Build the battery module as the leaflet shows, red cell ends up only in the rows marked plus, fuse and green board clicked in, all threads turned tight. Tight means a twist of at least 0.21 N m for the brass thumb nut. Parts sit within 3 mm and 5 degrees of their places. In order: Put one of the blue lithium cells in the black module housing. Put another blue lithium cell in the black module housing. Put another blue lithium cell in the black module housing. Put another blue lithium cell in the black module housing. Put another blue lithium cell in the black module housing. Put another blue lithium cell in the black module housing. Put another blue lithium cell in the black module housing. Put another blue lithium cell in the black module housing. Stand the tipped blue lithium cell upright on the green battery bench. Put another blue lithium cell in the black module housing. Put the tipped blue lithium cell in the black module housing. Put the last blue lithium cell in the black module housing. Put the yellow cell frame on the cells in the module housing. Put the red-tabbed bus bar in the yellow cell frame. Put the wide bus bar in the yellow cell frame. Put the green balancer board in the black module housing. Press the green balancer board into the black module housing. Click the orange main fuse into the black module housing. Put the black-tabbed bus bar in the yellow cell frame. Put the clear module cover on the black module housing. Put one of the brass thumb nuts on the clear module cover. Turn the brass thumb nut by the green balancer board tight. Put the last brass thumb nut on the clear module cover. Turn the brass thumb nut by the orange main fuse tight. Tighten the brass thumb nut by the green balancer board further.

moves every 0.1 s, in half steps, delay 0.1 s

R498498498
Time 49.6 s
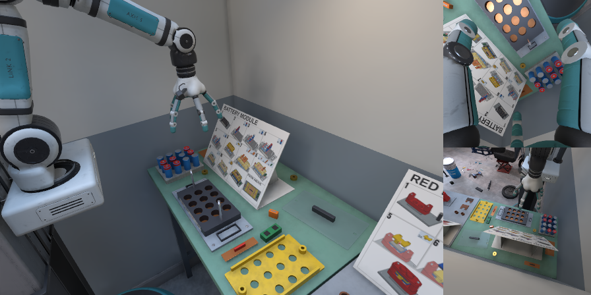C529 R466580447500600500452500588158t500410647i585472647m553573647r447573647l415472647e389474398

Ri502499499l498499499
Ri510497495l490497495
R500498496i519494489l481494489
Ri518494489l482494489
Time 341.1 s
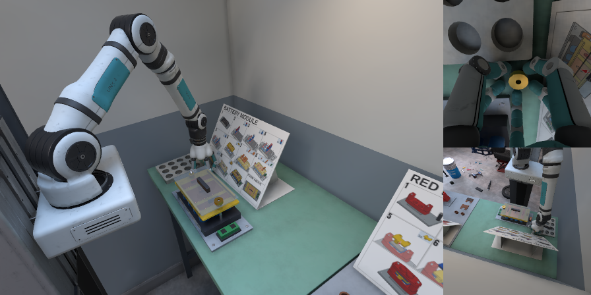C529 R463659482500600500590500456039t500472647i526492647m516522647r484522647l474492647e438509433

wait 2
Rt500502500i498500500m499498500r501499500l502500500
Rt500505500i495501500m497496500r503496500l505501500
Rt500505500m497496500
Rt500505500i495502500m497496500r503496500l505502500
Rt500505500i495502500m497496500r503496500l505502500
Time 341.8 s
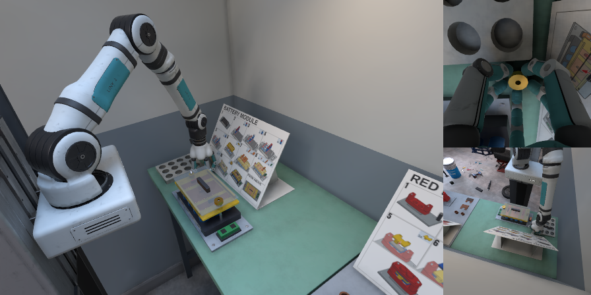C529 R463659482500600500590500456029t500478647i522493647m513518647r486518647l478493647e438509434

Rt500505500i495502500m497496500r503496500l505502500
Rt500500499i500500499m499499500r501500500l506502500
Rt500504498i494502497m496495497r504495497l506502497
Rt500509495i487504493m492489493r508490493l512504493
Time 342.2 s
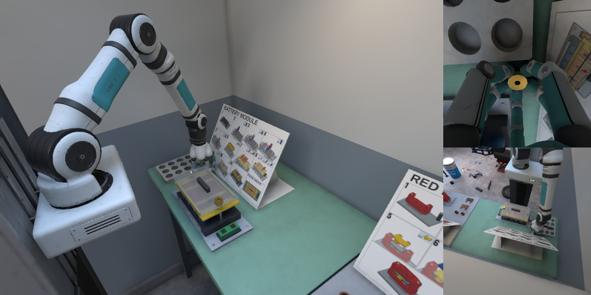C529 R463659482500600500590500456027t500479647i521493647m513517648r488517647l481494648e438509433

Rt500514493i481506489m488484488r511484489l517506488
R500494498i481506489m488484489l518506489
R498476496500494500500
R498456496500484500500
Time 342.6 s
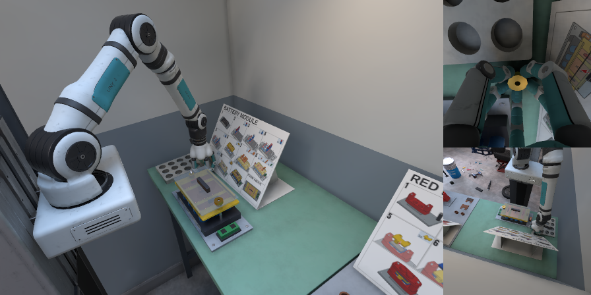C529 R463657482500600500590500457024t500480646i520494646m512516647r488516646l482494646e437508433

R497450492498466500500l517506490
R493452487498450500500r511486491
R493460485500440502500
R493466485500434502500
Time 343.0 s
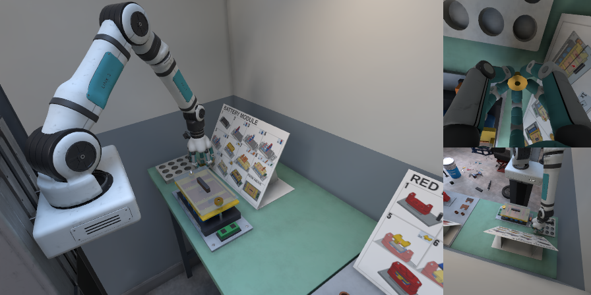C529 R462647480500600500600500490024t500480646i520494646m512516647r488516646l482494646e435501428

R493472485500434500500
R493474485500434500500
R492476483500434500500
R494478483500434500500
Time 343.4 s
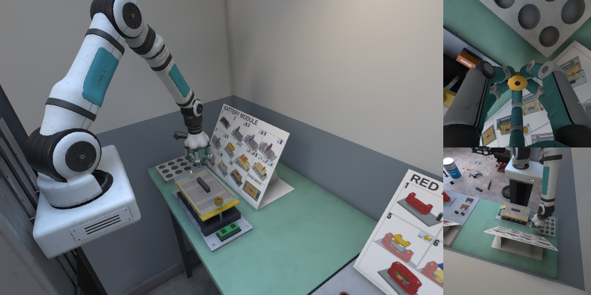C529 R461643477500600500594500533024t500480646i520494646m512516647r488516646l482494646e433498425

R494478483500434500500
R494480483500434500500
R494480483500434500500
R494482481500432500500
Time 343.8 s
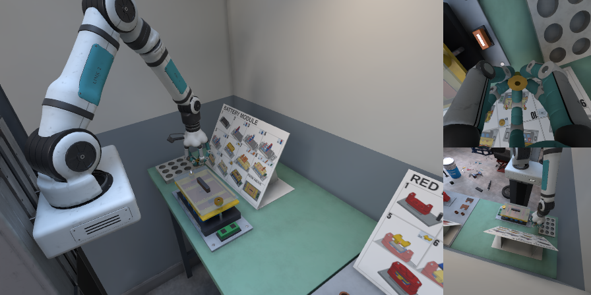C529 R460638474500600500567500574024t500480646i520494646m512516647r488516646l482494646e431494421

R496482481500432500500
R496482479498434502500
R496482479500434500500
R494482481500434500500
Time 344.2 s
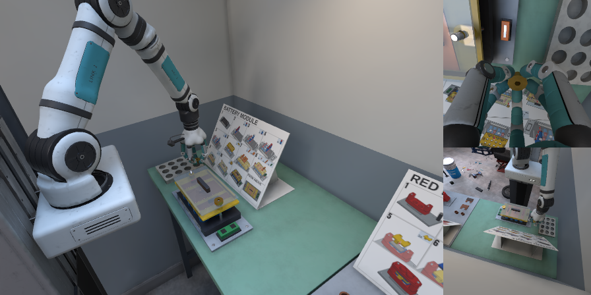C529 R459635471500600499523501597024t500480646i520494646m512516647r488516646l482494646e430491418

R494484479500434500500
R496484479500434500500
R496484479500434500500
R496484479500434500500
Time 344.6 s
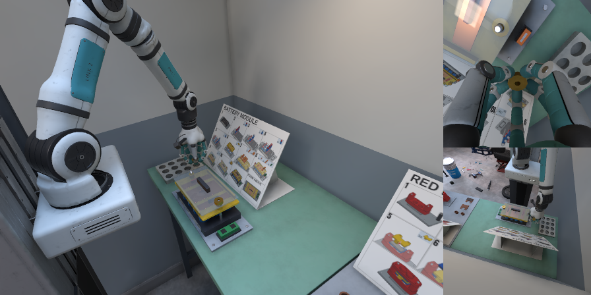C529 R458631466500600500468500595024t500480646i520494646m512516647r488516646l482494646e428487413

R494486477500434500500i481504490m489484489r511487491
R496486477500434500500
R496486477500434500500
R496488477500434500500
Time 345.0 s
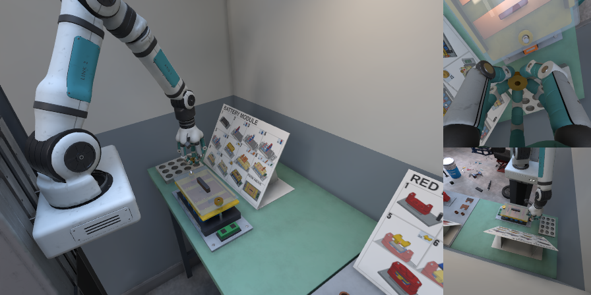C529 R457629462500600500431500572024t500480646i520493646m513516647r489516646l482494646e427485410

R496488479500432500500
R496490477500432502500
R496490477500434500500
R497492476500434500500
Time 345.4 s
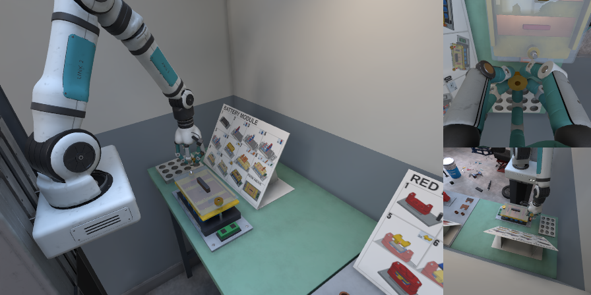C529 R456627458499600500405500530024t500480646i520493646m513516647r489516646l482494646e425483407

R495492475500434500500
R497494476500434500500i481506490m487485489r510486491l517504490
R497498476500434500500
R496500477500434500500
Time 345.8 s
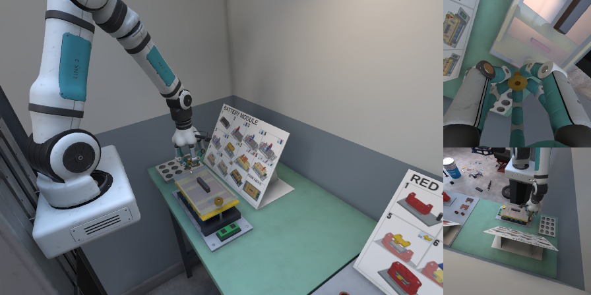C529 R455626453500600500403500475024t500480646i520494647m512516647r488516646l482494646e424481403

R496500477500434500500
R496502477500438500500
R498502482500452500500
R497502488500468500500
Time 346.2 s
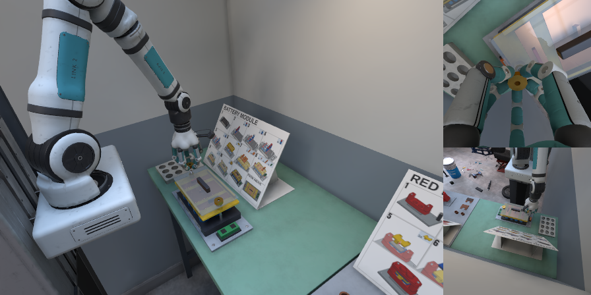C529 R455627449500600499423500436024t500480646i520494647m512516647r488516646l482494646e424480401

R499500492502482500500
hold
hold
hold
